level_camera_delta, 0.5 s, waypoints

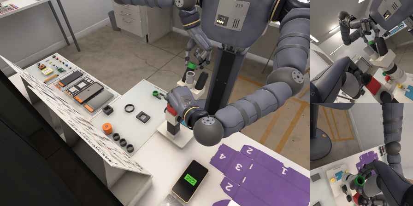R 122 440 572, -32 92 -25, 93 25 -26, 24, tips 15 26 124, 23 64 125, 6 65 124, -10 42 56, -22 42 51. L 51 497 438, -27 81 53, 21 58 -78, 0, tips 21 -44 80, 16 -56 127, 6 -44 74, -10 -40 66, -22 -39 60. Base. Camera 754, -4 75 66, 100 5 0

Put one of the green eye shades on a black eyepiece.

R500494502502500500485t503530489i498487496m499488496r500500500l500500500 L496508502499500498500t501499501i503519493m500500500r500500500l500500501 B500500500
